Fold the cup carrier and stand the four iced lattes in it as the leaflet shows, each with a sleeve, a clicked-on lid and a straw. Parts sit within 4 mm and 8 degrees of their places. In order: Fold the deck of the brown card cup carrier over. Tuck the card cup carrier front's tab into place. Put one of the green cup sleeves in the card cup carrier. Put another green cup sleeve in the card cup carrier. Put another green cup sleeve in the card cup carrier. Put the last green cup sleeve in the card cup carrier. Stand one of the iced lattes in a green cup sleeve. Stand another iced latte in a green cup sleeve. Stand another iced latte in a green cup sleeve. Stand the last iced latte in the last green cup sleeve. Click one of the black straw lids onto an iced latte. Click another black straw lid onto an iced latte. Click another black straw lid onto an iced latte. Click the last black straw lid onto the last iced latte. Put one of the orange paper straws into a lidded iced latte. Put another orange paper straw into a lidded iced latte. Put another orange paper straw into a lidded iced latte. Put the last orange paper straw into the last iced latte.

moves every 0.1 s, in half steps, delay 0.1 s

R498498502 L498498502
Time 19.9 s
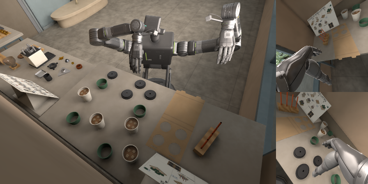C551 R492650426500600500483500401096t515488623i521606624m504606625r487607622l472604602e422623471 L604637421500600500517500599096t515512623i521394624m504394625r487393622l472396602e648651468

Lm500502500
Li498500500m500519499r500511501l500502501
Li496500500m500544485r500542494l502524507
Li495500500m501556462r502564467l506554496
Lm502542456r503552448l507562468
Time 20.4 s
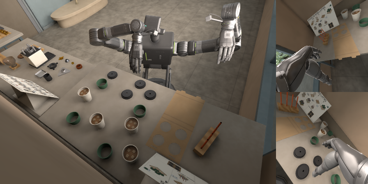C551 R492650425500600500483500401096t515488623i521606624m504606625r487607622l472604602e422623471 L604637421500600500517500599086t515512623i518395624m504426618r487421620l473410608e648651468

Li498500500m502519468r502523454l504539454
Lr501504475l502512462
Lm501502493
Lm500500495r500501497
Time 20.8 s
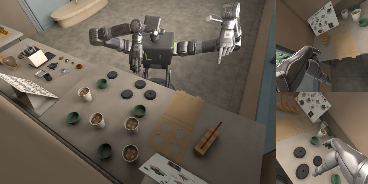C551 R492650425500600500483500401096t515488623i521606624m504606625r487607622l472604602e422623471 L604637421500600500517500599071t515512623i516395624m506456579r490460569l478461563e648651468

Lr500500498l500500498
Ri501500500r500489501l500498501
Ri502500500m501500500r500458494l502476507
Rm502500500r502436467l506446496
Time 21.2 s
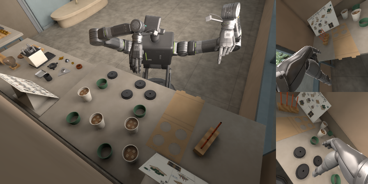C551 R492650425500600500483500401096t515488623i522605624m504606625r487600622l472603603e422623471 L604637421500600500517500599072t515512623i516395624m506456574r490460566l478461560e648651468

Rm502500500r503448447l507438468
Ri501500500r502475456l504461454
Rl502488462
hold
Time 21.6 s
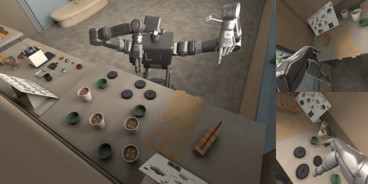C551 R492650425500600500483500401096t515488623i523605624m506606625r490539572l478538570e422623471 L604637421500600500517500599072t515512623i516395624m506456574r490460566l478461560e648651468

Rr500501495l501500494
R499494504r500500498l500500498 L499494504
R499486504r500500498e501498496 L499486506e500490502
R499476506498500500500r500500498e503492493 L497474507498500500500e501480504
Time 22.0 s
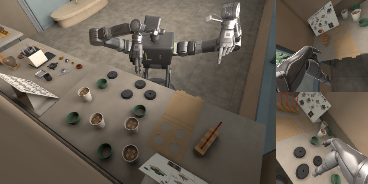C551 R492650426500600500483500401096t515488623i524605624m506606625r490540568l479539560e422623471 L604637421500600500517500599072t515512623i516395624m506456574r490460566l478461560e648651468

R497466507r500500498e503482495 L497464507e501468506
R498458509e502470500 L497458507e501462506
R499450506r500501499e503462503 L499450506e501454506
R499444504e506456507 L499444504e499448504
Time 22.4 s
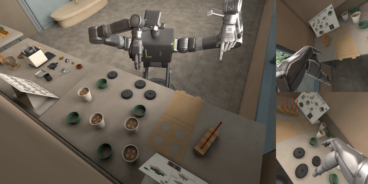C551 R492643427500600499483499401096t515488623i524605624m506606625r490540567l478539560e423620470 L604630422500600499517501599072t515512623i516395624m506456574r490460566l478461560e648645469

R498440500e508456507 L498438502e494444501
R498444500e506458509 L498444500e497450503
R498452500498500500500e504460509 L498452500498500498500e497454505
R498454502e504460509 L498454502e499458506
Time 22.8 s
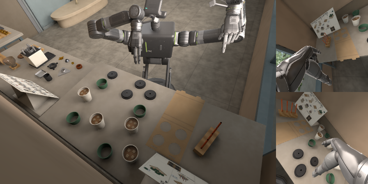C551 R492632427500600500483500401096t515488623i524605624m506606625r490540566l478539560e424611472 L604619422500600500517501599072t515512623i516395624m506456574r490460566l478461560e647634470

R498456502e502460510 L499454504e500456508
R498454502e504458509 L498454502500500500500e499454506
R498454502e504456509 L498452502e499454506
R498450502e504454509 L496448501e497450505
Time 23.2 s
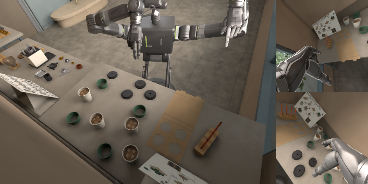C551 R492623427499600499483499401096t515488623i524605624m506606625r490540566l478539560e425603474 L604610422500600499517501599072t515512623i516395624m506456574r490460566l478461560e647626471

R498452500e502454510 L496452501e499452506
R496452501e502454510 L496452501e499452506
R496452501e504454509 L498452502e499452506
R498450500e504454509 L498448500e497452505
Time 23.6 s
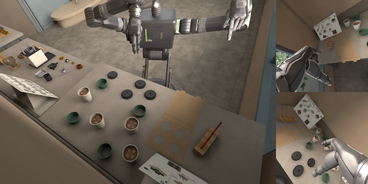C551 R492614427499600499483499401096t515488623i524605624m506606625r490540566l478539560e426594476 L604601422500600499517501599072t515512623i516395624m506456574r490460566l478461560e647616472

R498454500e506456507 L498452500e497454503
R498458500e503460505 L498456500e498458502
R498456500e503458505 L498454500e498456500
R498452500502500498500e503456505 L498452498e496454501
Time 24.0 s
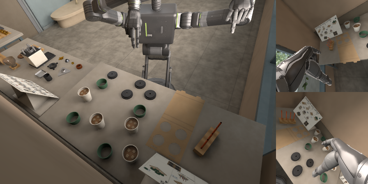C551 R492605426499600499483499401096t515488623i524605624m506606625r490540566l478539560e426586477 L604592422500600499517501599072t515512623i516395624m506456574r490460566l478461560e646607473

R498452500e503456505 L496452501500500500500e496454499
R496454501e503458503 L496454501e496456499
R496454501e505458503 L498452500502500500500e495456497
R498456500e504460501 L498454500e495458497
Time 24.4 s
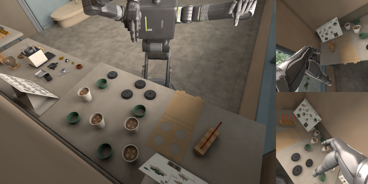C551 R492596426500600500483500401096t515488623i524605624m506606625r490540566l478539560e427577478 L604583422500600499517501599072t515512623i516395624m506456574r490460566l478461560e645598473

R498458500e504460501 L498458500e498460498
R498456500e504460501 L496456501e497462497
R496458501e502462500 L496456501e497464495
R496456501e502460500 L496454501e497462495
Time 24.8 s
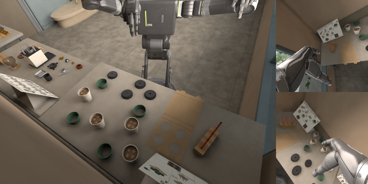C551 R492588426500600500483500401096t515488623i524605624m506606625r490540566l478539560e427570479 L604575421500600500517500599072t515512623i516395624m506456574r490460566l478461560e645590472

R496458501e502460498 L498458500e500460498
R498464500500500500500e501462496 L498464500e505462503
R498472502e501470496 L498472500e505468505
R498482502e501482496 L498482502e503480503
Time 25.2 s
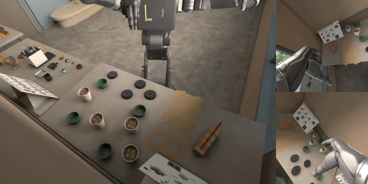C551 R492580426500600500483500401096t515488623i524605624m506606625r490540566l478539560e427562478 L604568421500600500517500599072t515512623i516395624m506456574r490460566l478461560e644583471

L498490502e500492500
Le500496502
hold
hold
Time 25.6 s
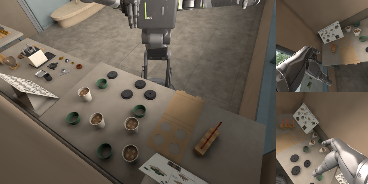C551 R492579425500600500483500401096t515488623i524605624m506606625r490540566l478539560e427560478 L604566421500600500517500599072t515512623i516395624m506456574r490460566l478461560e645580472

hold
hold
B503501499
B511504497
B522508493
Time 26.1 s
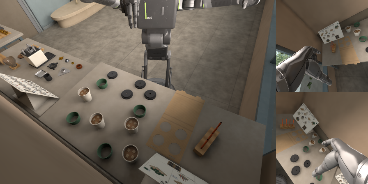C551 R492579426500600500483500401096t515488623i524605624m506606625r490540566l478539560e427560478 L604566421500600500517500599072t515512623i516395624m506456574r490460566l478461560e645580472

B534512489
B545516485
B553518483
B556519482
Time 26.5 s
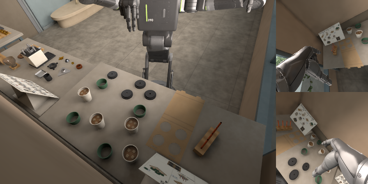C551 R491579414500600499480499402096t515488623i524605624m506606625r490540566l478539560e428560467 L603566406500600499520501598072t515512623i516395624m506456574r490460566l478461560e645580455

B558520482
B557520482
B553518483
B547516485
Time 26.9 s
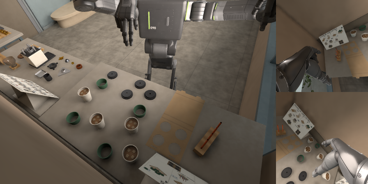C551 R489579389500600500475500403096t515488623i524605624m506606625r490540566l478539560e429560447 L600566375500600500525500597072t515512623i516395624m506456574r490460566l478461560e645580424

B538513488
B527510491
B515506495
hold
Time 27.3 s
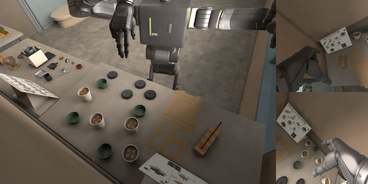C551 R486580372500600500471500404096t515488623i524605624m506606625r490540566l478539560e428560434 L597567354500600500528500596072t515512623i516395624m506456574r490460566l478461560e644580402

hold
hold
hold
hold
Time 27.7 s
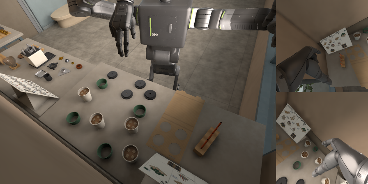C551 R486578374500600499471499404096t515488623i524605624m506606625r490540566l478539560e428560433 L597565356500600499529501596072t515512623i516395624m506456574r490460566l478461560e644580400

hold
hold
hold
hold
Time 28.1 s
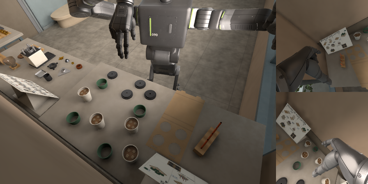C551 R486579372500600500471500404096t515488623i524605624m506606625r490540566l478539560e429560432 L597566353500600500529500596072t515512623i516395624m506456574r490460566l478461560e644580400

L497496507
R498498502
L495502497500502500500
L491506496500504498500
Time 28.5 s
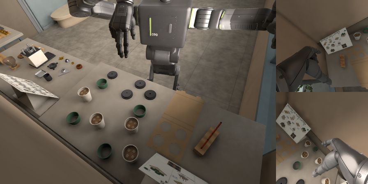C551 R486579373500600500471500404096t515488623i524605624m506606625r490540566l478539560e429560432 L597566354500600500529500596072t515512623i516395624m506456574r490460566l478461560e644580400

L485512495500508498500
L478516495499510496500e493516487
L474520493501514496500e490518484
L471526490501516496500e487522480
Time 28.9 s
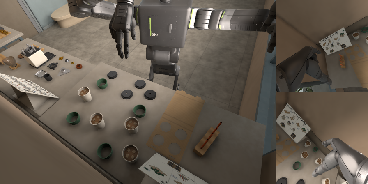C551 R487579372500600500471500404096t515488623i524605624m506606625r490540566l478539560e429560432 L595569352501600500533500594072t515512623i516395624m506456574r490460566l478461560e643581399

L469532488502518498500e490524484
L464538487500520498500e487530480
L461542488500522498500e487536480
L459546489500524498500e485540479
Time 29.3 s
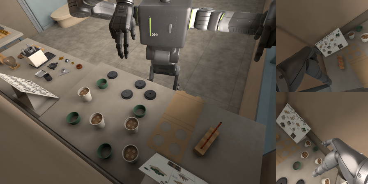C551 R486579372500600500471500404096t515488623i524605624m506606625r490540566l478539560e429560432 L589575350504600500544498590072t515512623i516395624m506456574r490460566l478461560e641586395

L459552491502526498500e486542481
L457556491500526500500e486550481
L456562493500528500500e484556485
L456566495500528502500e487562488
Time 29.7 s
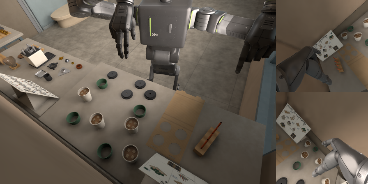C551 R486579372500600500471500404096t515488623i524605624m506606625r490540566l478539560e429560432 L581585347505600500559497581072t515512623i516395624m506456574r490460566l478461560e638595391

L457570499501528504500e486568491
L459570501500528508500e484570493
L462576504500528508500e485576499
L467578507500526508500e487582507
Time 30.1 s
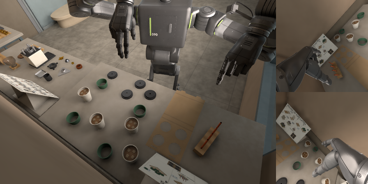C551 R486579372500600500471500404096t515488623i524605624m506606625r490540566l478539560e429560432 L573599346502600499573499568072t515512623i516395624m506456574r490460566l478461560e635607389

L470576511500524510500e488580513
L474578512501520512500e493584522
L479578515501518512500e494584528
L483578518499516515500e494584536
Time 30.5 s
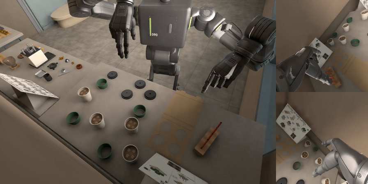C551 R486579372500600500471500404096t515488623i524605624m506606625r490540566l478539560e429560432 L567615347495600500583504555072t515512623i516395624m506456574r490460566l478461560e633623391

L490576521499514515500e497580544
L497572523497510513500e499576551
L503572524496508511500e500572557
L508568525496506511500e501566561
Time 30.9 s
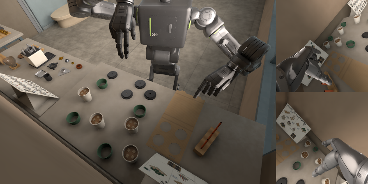C551 R486579372500600500471500404096t515488623i524605624m506606625r490540566l478539560e429560432 L565630350485599500587513547072t515512623i516395624m506456574r490460566l478461560e632639400

L512566526498504511500e504560565
L516564527498500509500e507556568
L522560528497498507500e508548572
L525556529497498505500e508542572
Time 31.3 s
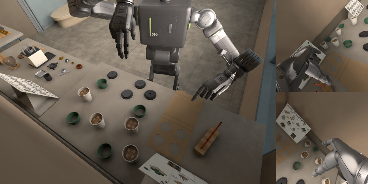C551 R486579372500600500471500404096t515488623i524605624m506606625r490540566l478539560e429560432 L567644355478598498587520545072t515512623i516395624m506456574r490460566l478461560e633651412

L527552529497496505500
L527548529497496503500
L529544528496494501500
L528538527498494498500
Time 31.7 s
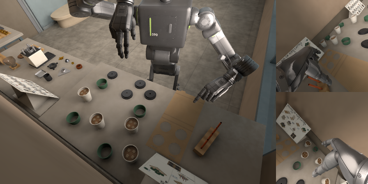C551 R487579372500600500471500404096t515488623i524605624m506606625r490540566l478539560e429560432 L572654360474597496585525546072t515512623i516395624m506456574r490460566l478461560e635658426

L528534527498494498500
L527528523498496498500
L523526522498496498500
L520520518498496498500e509502539
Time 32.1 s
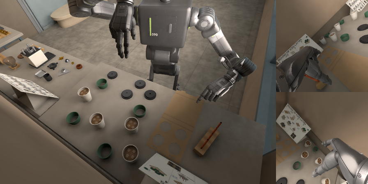C551 R487579372500600500471500404096t515488623i524605624m506606625r490540566l478539560e429560432 L578662365475597493583525549072t515512623i516395624m506456574r490460566l478461560e636661438

L518516515499496496500
L513512513
L508506508500498498500
L503504505
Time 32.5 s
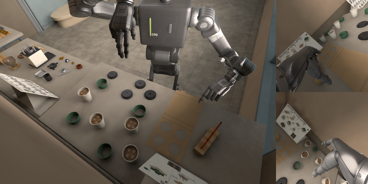C551 R487579372500600500471500404096t515488623i524605624m506606625r490540566l478539560e429560432 L582666367477597491583525551072t515512623i516395624m506456574r490460566l478461560e637662445

L500500502
hold
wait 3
L497496503
hold
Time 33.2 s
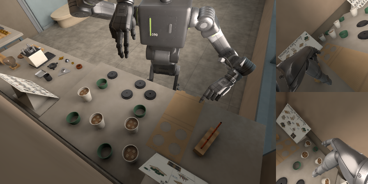C551 R487579372500600500471500404096t515488623i524605624m506606625r490540566l478539560e429560432 L583666368477597491582525551072t515512623i516395624m506456574r490460566l478461560e637662446

hold
hold
R521498510500500498500t500503501i500494501m500497500e510480506 L499498523498502500500t500497501i500503501
R547500516497502495500t500509501i500488501m500491500e522468505 L501502549498506500500t500491501i500508501
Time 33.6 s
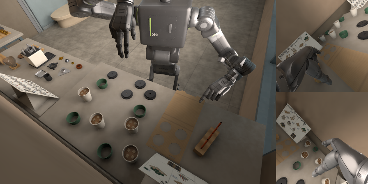C551 R487579372500600500471500404096t515488623i524605624m506606625r490540566l478539560e429560432 L583666368477597491582525551072t515512623i516395624m506456574r490460566l478461560e637662446

R578498528496504491500t500512501i500486501m500488500 L503512579496510501500t500489501i500511501
R596500534495504489500t500511500i500488500m500488500 L504522593497512503500t500488501i500512500
R606502536494504489500t500511500i500489500m500488500 L505540597497514503500t500490497i499513491
R608510534493504487500t500513500i500489500m500488500 L504556591497516505500t500489491i500513485
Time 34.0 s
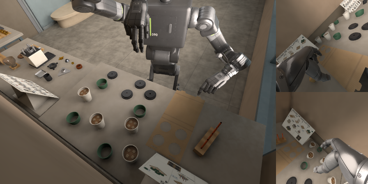C551 R503579377506600497469499405075t515501624i524589626m506593625r490540566l478539560e435554431 L583669383475596490585527545052t515500625i516408625m506456574r490460566l478461560e636663460

R605520532493506485500t500514500i500489500m500488500 L503574577497518505500t500488484i500512484
R601530533493506485500t500512500i500494500m500488500e562468493 L501586561497518503500t500490485i500503492
R595542530493506485500t500504500i500495500m500495500e560468495 L500596545497518503500t500496491i501503496
R590556529493504485500t500502500i500497500m500495500e561482487 L499602535497518503500t500500498i500499500
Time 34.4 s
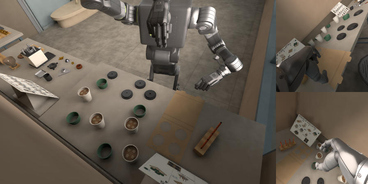C551 R524584384514599492465497406047t515516624i524578626m506578625r490540566l478539560e447550427 L584684397471595490589530534031t516485609i516421609m506456574r490460566l478461560e630663479

R581572525493504485500t500503500i500497500e556504473 L501602522497516505500t500498500i501503499m500500499r500500499l501500499
R572586521493506485500t500499500i500499500m501500500 L499594513497514503500t500498499i500501499m500501500r500499500l501500500
R557596516492506483500t500505499i500496499m500497499l501500499 L499574504498510502500t500497499i500503499m500500499l500500499
R544600513492506483500t500502500i500499500m500499500l501500500 L498552500498508500500t501492498i501507498m500500497r500499498l500500498
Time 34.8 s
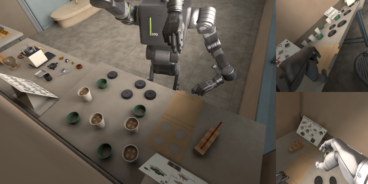C551 R540598388523596486461495408044t515517624i524575626m506576625r490540566l478539560e458549423 L584703402467594491591534524028t516483608i516424608m506457574r490460566l479461560e625664485

R529608510490506484500t500505500i500497500m500497500 L498528498t500499499i500501500m500499500r500500501l500501500
R518612508491506486500t501511498i500496499m500495499r500500497l500500498e532556458 Lt501501499i500498500m500500501r500501501l500500501
R510614506491504486500t500499500i500501500m500501500r500499500l499500500e521584448 Lt500504500
R503614503491506486500i500503500m500502500r500500501l500500501e513620440
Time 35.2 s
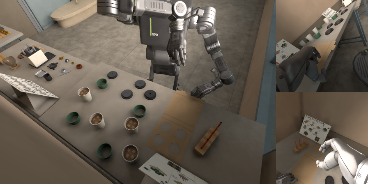C551 R547620390532592479458494410031t516525623i524570625m506571625r490540565l479539559e465557416 L584709402467594492591534522026t516481606i516425607m506456574r490460566l479461560e624665483

R498616500491506486500t499494501l500500501e506646441
R496618501491506486500e502666452
R496616501491506486500e497668470
R497616503491506488500e491668488 L498498500
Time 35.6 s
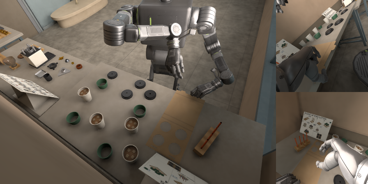C551 R547642390540587472454493412040t515520624i524574625m506574625r490540566l478539560e467583405 L584709402467594492592534522027t516483607i516424607m506456574r490460566l478461560e624665483

R496616501489504488500e489664506
R496614501489504488500e484656522
R496614501492506490500e500602518
R498602500492506490500e531516499
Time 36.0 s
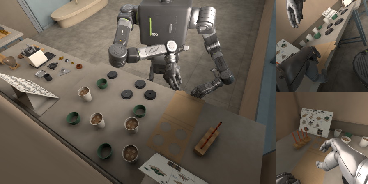C551 R547665391545582465450491414040t515519624i524574625m506575625r490540566l478539560e465615406 L584708402467594492591534522028t516483607i516424607m506456574r490460566l478461560e624665484

R498582500e550466487
R498558498495502495500e544462486
R496532499e527480494
hold
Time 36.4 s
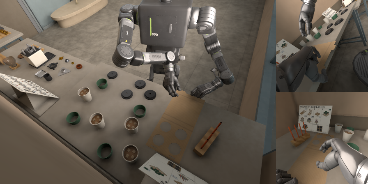C551 R548680391548578461448490415040t515519624i524574625m506575625r490540566l478539560e471615405 L585709402467594492591534522028t516483607i516424607m506456574r490460566l478461560e624665484

hold
hold
hold
hold
hold
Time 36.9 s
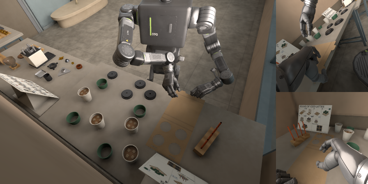C551 R547681391548578461448490415040t515519624i524574625m506575625r490540566l478539560e473614405 L584708402467594492591534522028t516483607i516424607m506456574r490460566l478461560e624664484

hold
R496498499 L500500498
hold
hold
L498498498
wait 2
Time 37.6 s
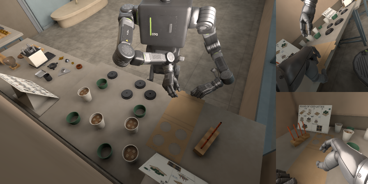C551 R547681391548578461448490415040t515519624i524574625m506575625r490540566l478539560e472614405 L585709402467594492591534522028t516483607i516424607m506456574r490460566l478461560e624664483

R494484483500494500500
R492466465500486500500e460462496
R488446445500478500500e434448500
R486436436502472500500e416448508
